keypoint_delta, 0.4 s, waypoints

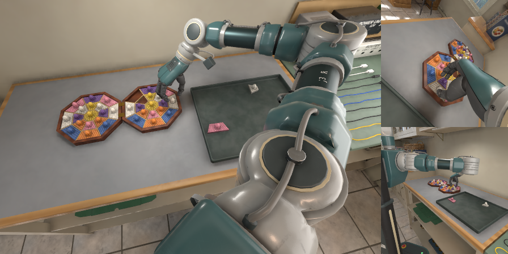R -66 467 439, -2 100 0, -89 -2 -46, 36, tips 15 21 125, 24 72 125, 6 72 125, -10 40 66, -22 39 59. Base. Head -46 57. Camera 1344, 0 84 54, 100 0 0

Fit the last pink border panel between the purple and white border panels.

R642513409487500525518502477t500500500i501500500m500501500r500500500l501500501 B500500500 E500500
